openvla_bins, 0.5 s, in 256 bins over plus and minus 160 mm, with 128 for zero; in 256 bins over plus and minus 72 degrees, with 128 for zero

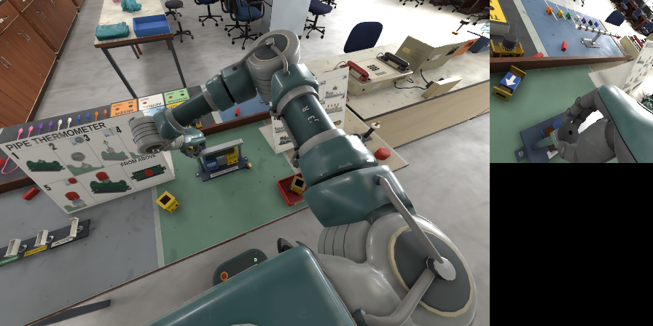R -187 -45 610, -1 53 85, 53 -72 45, 21, tips 15 27 124, 24 62 125, 6 64 125, -10 42 56, -22 41 51. Base. Head -24 57. Camera 657, 0 -54 -84

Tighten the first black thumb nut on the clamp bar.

128 129 128 128 184 217 17 128 128 128 128 128 128 128 128 128 128 129 127 128 128 128 128 128 128 128 128
